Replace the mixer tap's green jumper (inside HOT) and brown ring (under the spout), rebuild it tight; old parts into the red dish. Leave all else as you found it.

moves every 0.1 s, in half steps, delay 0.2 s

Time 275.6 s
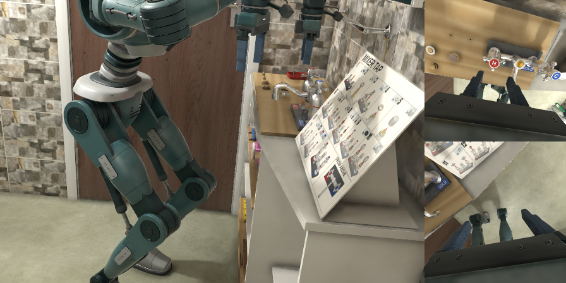C522 R529556525500600500458500409110e481524473 L580566596500600500494500400051e556503669

L517542428e519512426
L511550454e513514450
L506548479
L503530495
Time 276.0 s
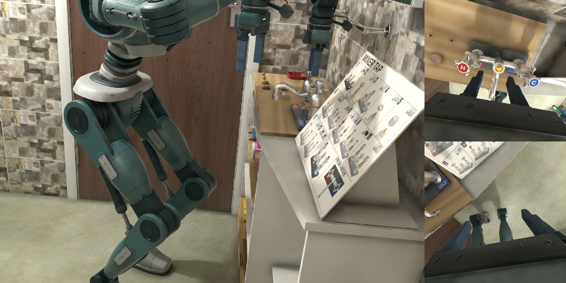C522 R529556525500600500458500409110e481524473 L583572580500600500494500400051e561504653

hold
L500500500
hold
L501504502
L503526500499502496500
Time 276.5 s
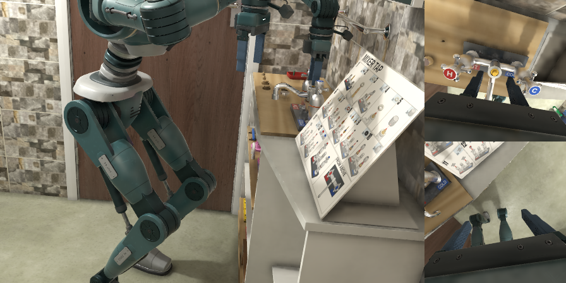C522 R529556525500600500458500409110e481524473 L584577579501600500494500400051e562507650

L504550502499502493500
L504560502
L501556502
L500534500
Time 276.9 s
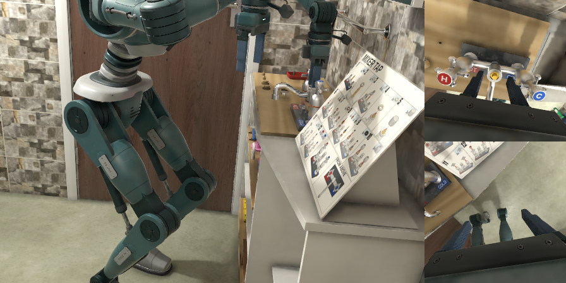C522 R529556525500600500458500409110e481524473 L584582579503600499494500400051e562509650

hold
hold
L500500500500500500471
hold
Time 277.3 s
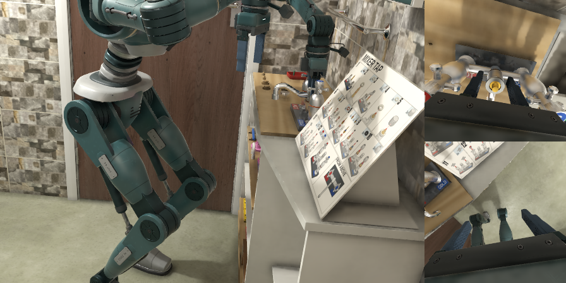C522 R529556525500600500458500409110e481524473 L584590579504600500493500400051e563513649

hold
hold
hold
hold
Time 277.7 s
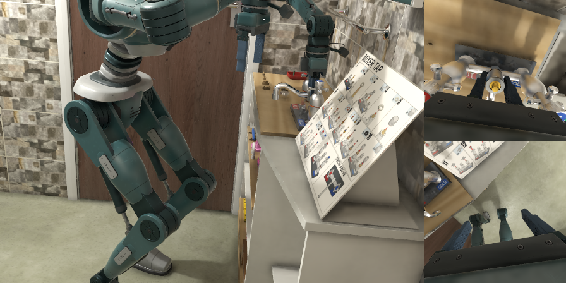C522 R529556525500600500458500409110e481524473 L584590579504600500494500400034e563513649

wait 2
L500498500500500503500
L499492498499500508500
L500472500
L500450500500498503500e494470502
L500440500500490500500e493464504
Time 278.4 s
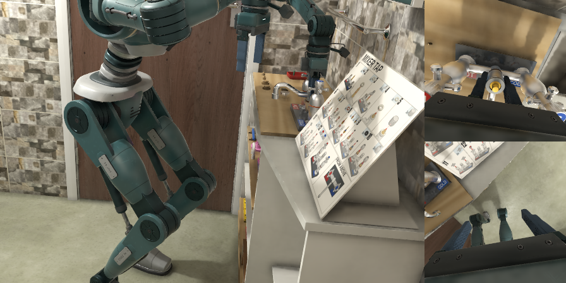C522 R529556525500600500458500409110e481524473 L584590579501600499494500400034e563513649

L498442501501480502500
L498446504501470502500
L496448508500464500500
L496452517500462500500
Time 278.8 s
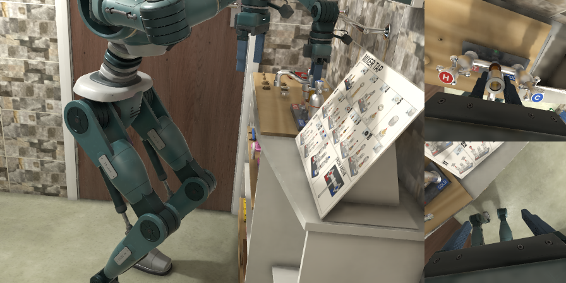C522 R529556525500600500458500409110e481524473 L584579579500600500501500400034e562507650

L494456526498462501500
L492464533498462501500
L491470539500462503500
L489480543500462503500e485484539
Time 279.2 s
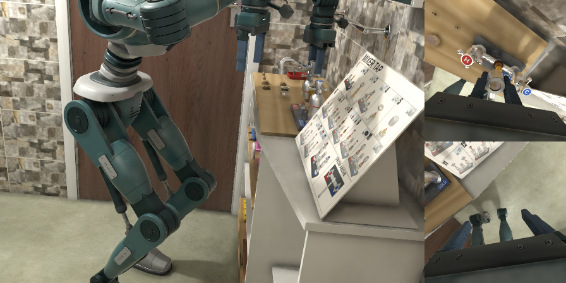C522 R529556525500600500458500409110e481524473 L583568583501600500528499404034e560503654

L489488546501462502500
L488494547500464500500
L489498549500464500500
L490506550500466503500
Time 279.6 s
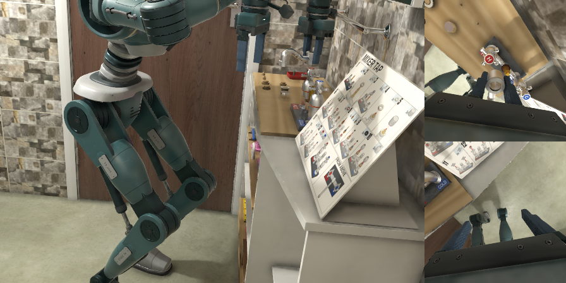C522 R529556525500600500458500409110e481524473 L581564593500600500557500418034e556499665

L489512552500474503500
L488524563500486500500
L486538577
L489558577e470534567
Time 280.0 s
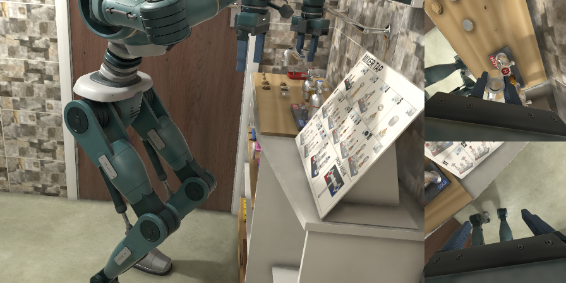C522 R529556525500600500458500409110e481524473 L579565603500600500573500431034e554501673

L494574570e474536553
L498588557
L504596541e494550524
L512600521
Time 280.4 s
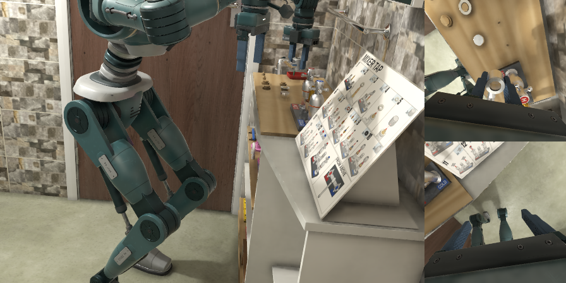C522 R529556525500600500458500409110e481524473 L577577618500600500574500433034e548508687

L517598504
L515580493
L511556491
L506526495
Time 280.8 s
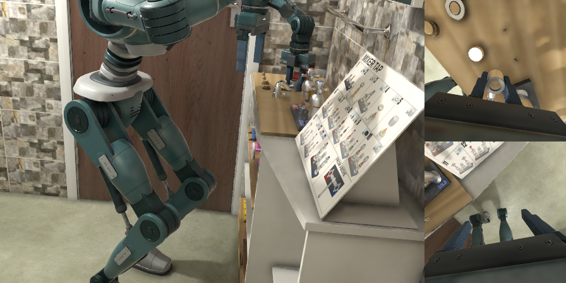C522 R529556525500600500458500409110e481524473 L579598624500600500574500433034e549517688

L500508497
hold
hold
L500498500500500500500
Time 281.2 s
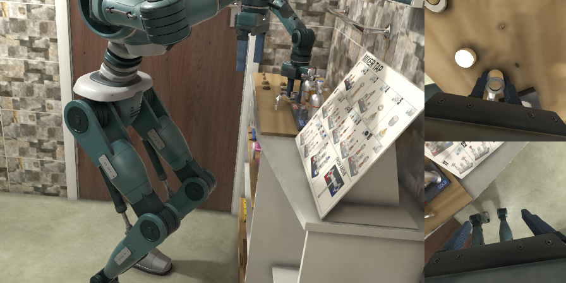C522 R529556525500600500458500409110e481524473 L581606623500600500574500433034e552520685

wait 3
L500500500500500500516
L500502500
L500502500498498501500
hold
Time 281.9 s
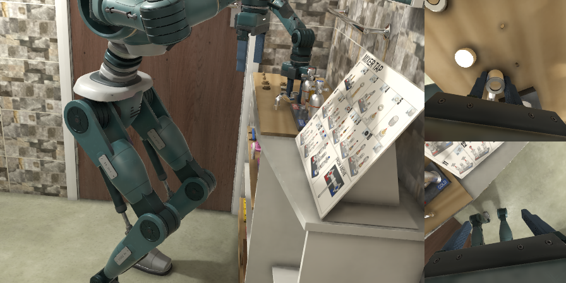C522 R529556525500600500458500409110e481524473 L581606623500600500574500433041e552520685

hold
hold
L500474500
L500444500500500500496
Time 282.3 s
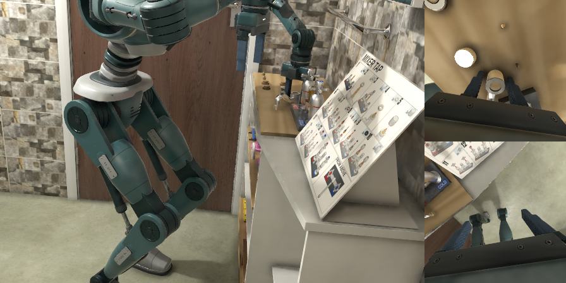C522 R529556525500600500458500409110e481524473 L581606623500600499575500433050e551520685

L500416497500498500500
L499402496500494500500
L501394486500492500500e493462501
L502396475501492502500
